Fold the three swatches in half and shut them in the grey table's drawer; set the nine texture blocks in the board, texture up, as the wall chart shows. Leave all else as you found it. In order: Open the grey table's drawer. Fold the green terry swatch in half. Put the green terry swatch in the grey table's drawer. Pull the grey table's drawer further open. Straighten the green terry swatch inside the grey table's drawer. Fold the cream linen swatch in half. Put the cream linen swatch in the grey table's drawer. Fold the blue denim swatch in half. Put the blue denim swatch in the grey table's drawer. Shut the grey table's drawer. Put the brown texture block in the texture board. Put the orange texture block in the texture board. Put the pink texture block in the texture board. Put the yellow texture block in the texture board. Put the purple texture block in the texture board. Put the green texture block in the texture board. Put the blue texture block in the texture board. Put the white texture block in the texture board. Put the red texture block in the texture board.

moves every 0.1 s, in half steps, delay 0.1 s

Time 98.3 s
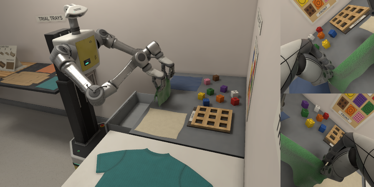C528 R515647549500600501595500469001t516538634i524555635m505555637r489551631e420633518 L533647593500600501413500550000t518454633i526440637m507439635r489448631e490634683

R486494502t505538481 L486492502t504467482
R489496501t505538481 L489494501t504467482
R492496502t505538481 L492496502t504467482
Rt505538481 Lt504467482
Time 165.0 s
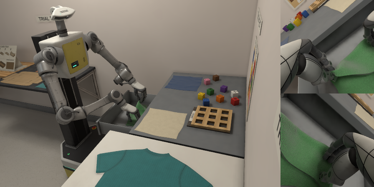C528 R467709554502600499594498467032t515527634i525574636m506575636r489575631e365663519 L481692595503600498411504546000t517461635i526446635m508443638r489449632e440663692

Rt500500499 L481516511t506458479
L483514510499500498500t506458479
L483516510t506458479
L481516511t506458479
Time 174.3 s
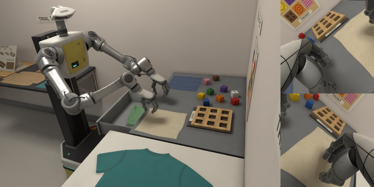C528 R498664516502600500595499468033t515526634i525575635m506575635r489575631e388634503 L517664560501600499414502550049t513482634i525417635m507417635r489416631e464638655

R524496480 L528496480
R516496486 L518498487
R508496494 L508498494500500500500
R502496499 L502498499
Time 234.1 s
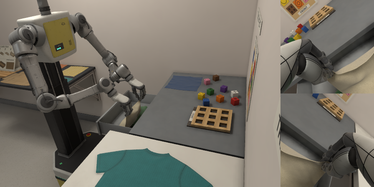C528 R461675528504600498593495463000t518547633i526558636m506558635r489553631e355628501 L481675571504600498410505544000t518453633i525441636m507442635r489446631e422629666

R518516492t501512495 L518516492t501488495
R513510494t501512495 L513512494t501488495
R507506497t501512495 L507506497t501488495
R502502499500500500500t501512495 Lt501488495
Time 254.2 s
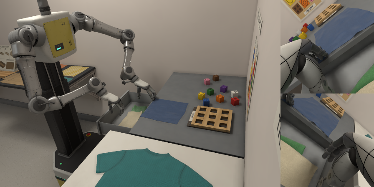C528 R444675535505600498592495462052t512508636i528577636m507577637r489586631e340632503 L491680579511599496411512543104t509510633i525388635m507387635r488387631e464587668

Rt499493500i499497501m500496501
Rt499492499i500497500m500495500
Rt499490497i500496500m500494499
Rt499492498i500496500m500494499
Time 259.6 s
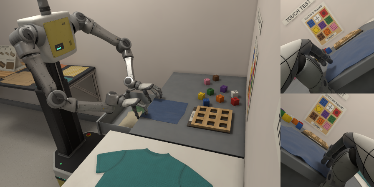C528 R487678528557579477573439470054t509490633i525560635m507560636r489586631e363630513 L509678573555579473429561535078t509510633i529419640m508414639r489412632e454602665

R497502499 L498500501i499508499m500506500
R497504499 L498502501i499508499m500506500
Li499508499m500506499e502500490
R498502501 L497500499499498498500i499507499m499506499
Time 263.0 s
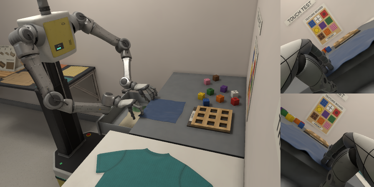C528 R480680531557579477573438470055t509490633i525560635m507562636r489586631e357632514 L501680577555579473429562535027t513482637i525439636m506438636r489414631e452603669

Lt503484498
Lt503484497
Lt503484496
Lt503486496
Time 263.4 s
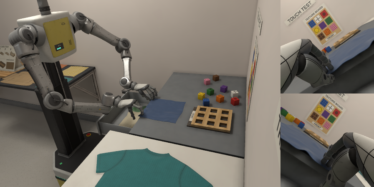C528 R480680531557579477573438470055t509490633i525560635m507562636r489586631e357632514 L501680577555579473429562535007t517462634i525438636m506438636r489414631e452603669

Lt502488497
L498502501
Rt500501500
Rt501508502
Rt503518504
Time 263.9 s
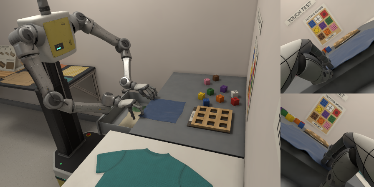C528 R480680531557579477573438470055t509490633i525560635m507562636r489586631e357632514 L501680577555579472429562535000t518452632i525436637m506438636r489414631e452603669

Rt502517503
Rt503517502
Rt503517501
Rt503516500
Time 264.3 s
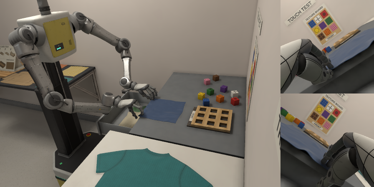C528 R480680531557579477573438470035t512510637i525560635m507562636r489586631e357632514 L501680577555579472429562535000t518452632i525436637m506438636r489414631e452603669

Rt503516499
Rt503516498
Rt503516498
Rt503516497
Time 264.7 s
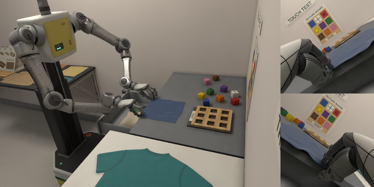C528 R480680531557579477573438470012t516533636i525560635m507562636r489586631e357632514 L501680577555579472429562535000t518452632i525436637m506438636r489414631e452603669

Rt503516496
hold
Rt502509497
hold
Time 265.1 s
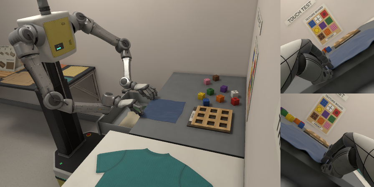C528 R480680531557579477573438470000t518546633i525563636m507562636r489586631e357632514 L501680577555579472429562535000t518452632i525436637m506438636r489414631e452603669

Rt499495501m500495499r500497500 Lt499507502m500504499r500503500
Rm500493499r500495500 Lm500506499r500505500
Rt499497501m500498499r500495500 Lr500505500
Rt500507498i499495498m499496498r500493500 Lt500499500i499505499m500502499r500506500
Rt501514495i499492497m499495497r500492500 Lt501491497i499508497m500504497r500507500
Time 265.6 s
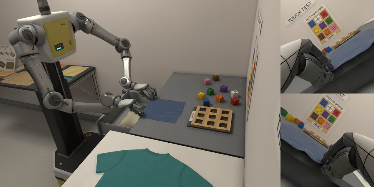C528 R480680531557579477573438470003t517542634i525560635m507561637r489581631e357632514 L501680577555579473429562535004t517459634i525438636m506439637r489419631e452603669

Rt502516493i498490496m499493496r500490500 Lt501485495i498511496m500506497r500509500
R496500500t501514494r500490500 Lt501484494i498512495m500507497r500510500
R496500500t501514495r500489500 Lt501487495r500511500
Rt501514495r500489500 L496502502t501489495r500511500
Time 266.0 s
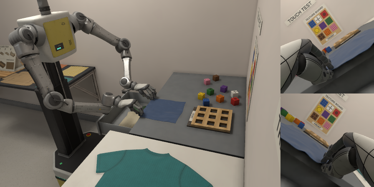C528 R480680531557579477573438470000t518546633i525560635m506561635r489570631e357632514 L501680576555579472429562535000t518453633i525438636m507440635r489429631e452603669

Rt501514495m500494498r500489500 Lt501489496r500511500
R497498499t501513495r500492500 Lt500489496r500510500
Rt501513495 L495500502t500489496
R497498499t501513494 Lt500489496r500504500
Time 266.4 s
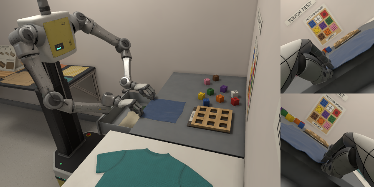C528 R480680531557579477573438470000t518546633i524561635m507560636r489556632e357632514 L501680577555579472429562535000t518452633i525438636m507440635r489443632e452603669

R496496502t501513494 L496500502t500489496
Rt501513494 L498498501t500489496
R497496499t501513495 L498496501t500489496i498513496
R497492499t501513495 L498494501t500489496
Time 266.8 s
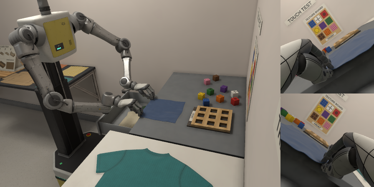C528 R480680531557579477573438470000t518546633i524560635m507560636r489555631e357632514 L501679577555579473429561535000t518451633i525439636m507441635r489447632e453603669

R498490501t501513495 L497490499t501489495m499506498r500501500
R501486502t501514495 L497486499t501488495m499507498
R501484502t501514495 L499482498t501488495i497511496
R500482500t501513495 L499482498t501488495i497511496
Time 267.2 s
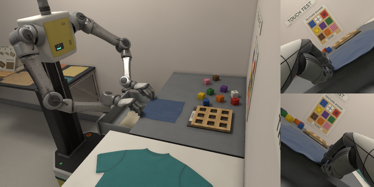C528 R480677532557579477573439470000t518546633i524560635m507559636r489555631e356633514 L501677577555579473429561535000t518452633i526441636m506442636r489447632e453602670

R499484498t501513495 L499484498t501487495r500501500
R499486498t501513495 L499486498t501487495m500505497
R499490498t501513495 Lt501487495
Rt501513495 Lt501487495
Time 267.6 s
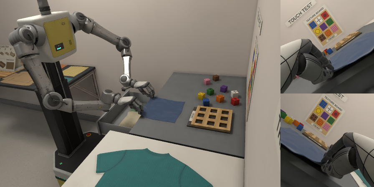C528 R481675531557579477573439470000t518546633i524560635m507559636r489555631e356632514 L501675576555579473429561535000t518452633i525441636m506443636r489448632e454601671

Rt501513495 L498498501t501487495
Rt501513495 Lt501487495
R497496499t501513495 L498494501t501487495
R497488499t501513495 L497488499t501487495
R499478498501500502500t501513495 L499478498501500502500t501487495
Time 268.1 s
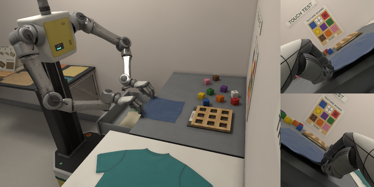C528 R481674531557579477573439470000t518546633i524560635m507559636r489555631e356632513 L501674576555579473429561535000t518452633i525441636m506442635r489448632e454601671

R500466500502500504500t501513495e504496489 L499468498502500504500t501487495e515478504
R500460500502500505500t501513495 L501458497502500504500t501487495e519472507
R501452497502500505500t501513495 L501452497504500505500t501487495e519470509
R500448496502500505500t501513495 L501448497504498505500t501487495e518468511
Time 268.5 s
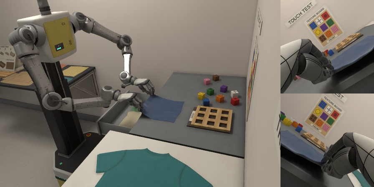C528 R481667531554581478575441469000t518546633i524560635m507559636r489555631e356632511 L501667576553581473428559536000t518452633i525441636m506442635r489448632e457595673

R501444497502500505500t501513495 L501444497502498505500t501487495e518468510
R502444499502500505500t501513495 L501444497502500505500t501487495e516466510
R501446497502500505500t501513495 L501446497502500505500t501487495e517466508
R499446498502500505500t501513495 L501446497502500505500t501487495i498512496e518464505
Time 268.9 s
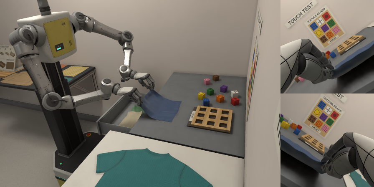C528 R482658531552583479577445468000t518546633i524560635m507559636r489555631e357631509 L502658576550583476425556537000t518452633i525441636m506442635r489448632e460590675

R500446496503500507500t501513495 L498448496503500507500t501487495
R501444497501502508500t501513495 L499446498505500506500t501487494m500506497
R499446498501502508500t501513495 L499446498506500508500t501486494
R497446499503500507500t501513495 L501444497504500509500t501486494
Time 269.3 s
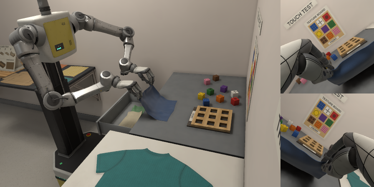C528 R482647530547586481580449467000t518546633i524560635m507559636r489555631e361629507 L502647575546586478423551538000t518452633i526442636m506443635r489448632e463583677

R499446498504500509500t501513495 L498446496504500509500t501486494i497511495e518456501
R499446498504500509500t501513495 L498444496503500507500t501486494e518454496
R499446498502500510500t501513495 L498444496505500506500t501486495
R498444496501500508500t501513495e534478487 L499446498506500508500t501487495
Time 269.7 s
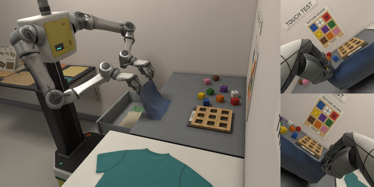C528 R482636530542589484583455466000t518546633i524560635m507559636r489555631e365626506 L502636575540589480420545539000t518452633i525442636m507443635r489448632e466574678

R499444498503500507500t501513495e535476486 L499446498504500509500t501487495
R497448497504500509500t501513495 L497448497504500509500t501487495
R493454499504500509500t501513495 L493452499506500508500t501487495
R487462501504500509500t501513495 L487462501506500508500t501487495
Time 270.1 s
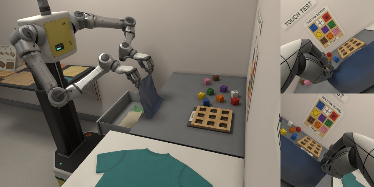C528 R482625530536592486585461465000t518546633i524560635m507559636r489555631e372622504 L502625575534592483417538541000t518452633i525441636m507442635r489448632e469565679

R478474505504500509500t501513495 L480474505504500509500t501487495
R469488510503500512500t501513495 L470486507504498509500t501487495e504480500
R462502513503500512500t501513495 L461498511507500510500t501487495e503486501
R456508513505500511500t501513495 L455508512507500510500t501487495e501496502
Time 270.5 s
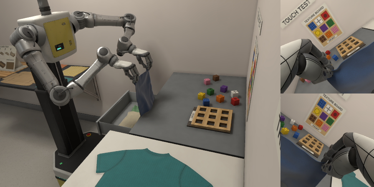C528 R478620531529595488588469464000t518546633i524560635m507559636r489555631e374621504 L498620576528595486415531542000t518452633i525441636m507442635r489448632e470559680

R452514515505500511500t501513495 L453512512505500511500t501487495e499502503
R454514514505500511500t501513495 L451514513505500511500t501487495e500500500
R454516514503500512500t501513495 L454516514507500510500t501487495
R456516513502500510500t501513495 L456518513506500508500t501487495
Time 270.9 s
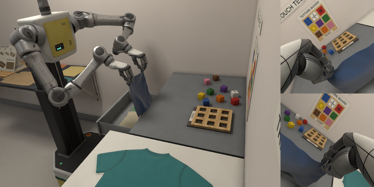C528 R468623534522597492590477463000t518546633i524560635m507559635r489555631e371623505 L489623579521597490413523543000t518452633i525441636m507442635r489448632e470559680

R456520515504500509500t501513495 L456520513504500509500t501487495
R458524514504500509500t501513495 L456524515504500509500t501487495
R459526516503500507500t501513495 L458526514503500507500t501487495
R459528516502500505500t501513495e473512503 L458528514502500505500t501487495
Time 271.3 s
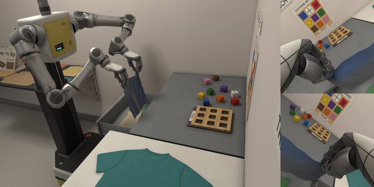C528 R458628538515599494591484463000t518546633i524560635m507559635r489555631e364628508 L479628582514599493411516543000t518452633i525441636m507442635r489448632e468563681

R461528515502500505500t501513495 L460528514504500505500t501487495
R462528513502500505500t501513495 L460528514504500505500t501487495e497516499
R460530514502500505500t501513495 L460530514502500505500t501487495e496516502
R460530514503500507500t501513495 L461530515502500505500t501487495
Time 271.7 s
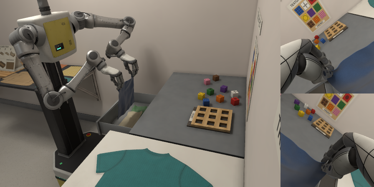C528 R451634541511599496592488463000t518546633i524560635m507559635r489555631e359630508 L471634585511599495411512544000t518452633i525441636m507442635r489448632e468566682

R463530515503500507500t501513495 L463528515502500505500t501487495
R466530513502500505500t501513495 L466530513502500505500t501487495
R474532510502500504500t501513495 L473532508502500505500t501487495
R485536505502500504500t501513495 L484536503t501487495
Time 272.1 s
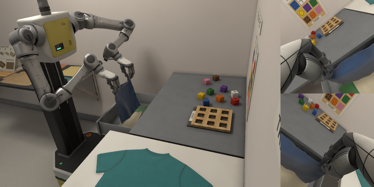C528 R444640544507600498592493462000t518546633i524560635m507559635r489555631e352633510 L464640588507600496410508544000t518452633i525441636m507442635r489448632e466571683

R499540498t501513495 L499538498t501487495e497516493
R510540493t501513495 L511540495501500502500t501487495
R519540489t501513495e500496491 L520538491t501487495
R525538487500500500500t501513495e507496490 L523538487t501487495
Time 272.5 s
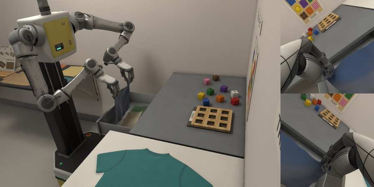C528 R443649544505600498592494462000t518546633i524560635m507559635r489555631e349634510 L463648588505600497410506544000t518452633i525441636m507442635r489448632e465575682

R528536485t501513495e510494493 L528536485t501487495
R530534484t501513495e511496495 L531534486t501487495
R530532484t501513495e514494496 L531532486t501487495
R531532486t501513495e516496497 L530532484t501487495
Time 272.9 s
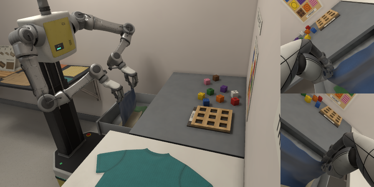C528 R449657541505600498592495462000t518546633i524560635m507559635r489555631e350633509 L469657585504600498410505544000t518452633i525441636m507442635r489448632e465578679

R533532485t501513495e517494499 L532532483t501487495
R532532483t501513495e517494499 L532532483t501487494
R532532483t501513495e517494499 L533532485t501487494
R532532483t501513495e520496500 L531532486t501487495
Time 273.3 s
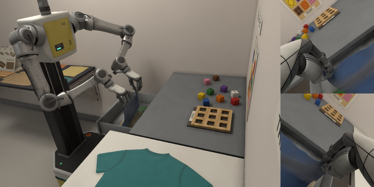C528 R457664538505600498593495462000t518546633i524560635m507559635r489555631e353632509 L477664582504600498410505544000t518452633i525441636m507442635r489448632e465580675

R530532484t501513495e521494502 L531532486t501487495
R530532484t501513495e521494502 L531532486t501487495
R528528485t501513495e521494502 L528528485t501487495
R525524487t501513495e519496503 L525526487t501487495
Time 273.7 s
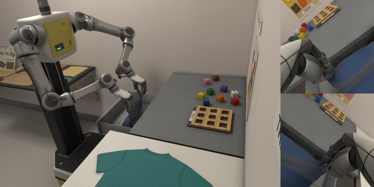C528 R465672534505600498593495462000t518546633i524560635m507559635r489555631e358630509 L484672579504600498410505544000t518452633i525442636m507443635r489448632e464584670

R520520491t501513495e517496503 L520520491t501487495
R516516493t501513495 L515516493t501487495
R511510495t501513495 L511510495t501487495
R505506496t501513495 L506506495t501487495
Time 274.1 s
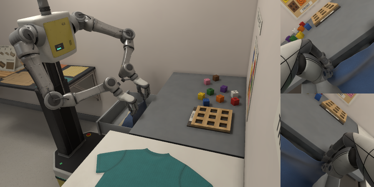C528 R469677532505600498593495462000t518546633i524560635m507559635r489555631e360630509 L489676577504600498410505544000t518452633i525442636m507443635r489448632e464586668

R501502497t501513495 Lt501487495
Rt501513495 Lt501487495
Rt501513495 Lt501487495
Rt501513495 L498498501t501487495
Rt501513495 Lt501487495
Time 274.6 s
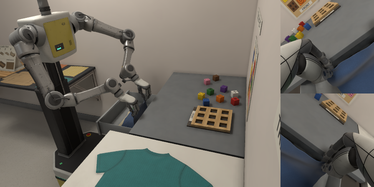C528 R470678532505600498593495462000t518546633i524560635m507559635r489555631e361630510 L490678576504600497410505544000t518452633i525441636m507443635r489448632e464587668

R496500502t501513495 L496500502t501487495
R492504501t501513495 L492502501t501487495
R486508504t501513495 L486506504t501487495
R481512506t501513495 L481510506t501487495
R478516510t501513495 L475516509t501487495
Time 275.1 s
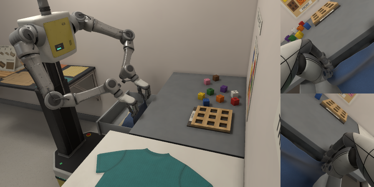C528 R469679532505600498593495462000t518546633i524560635m507559635r489555631e360630510 L489678577504600497410505544000t518452633i525441636m507442635r489448632e463587668

R474520510t501513495 L473520512t501487495
R472522511t501513495 L471520513501500497500t501487495e490516502
R472522511t501513495 L468520512t501487495e490514502
R470524511t501513495 L468522512t501487495
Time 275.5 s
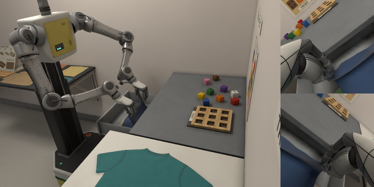C528 R464683534505600498593495462000t518546633i524560635m507559635r489555631e355632511 L484682579505600498410506544000t518452633i525441636m507442635r489448632e461591670

R470524511t501513495 L471522513t501487495
R470524511t501513495 L471522513t501487495
R473524512t501513495 L470520511t501487495
R472524511t501513495e484506503 L468522512t501487495
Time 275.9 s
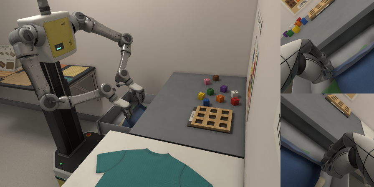C528 R458688537505600498593495462000t518546633i524560635m507559635r489555631e350634513 L477687582506600498410506544000t518452633i525441636m507442635r489448632e458595671

R470524511t501513495e484506503 L468522512t501487495
R470524511t501513495e481506506 L471522513t501487495
R470524511t501513495e480506509 L471522513t501487495
R472524511t501513495e482506508 L470522511t501487495
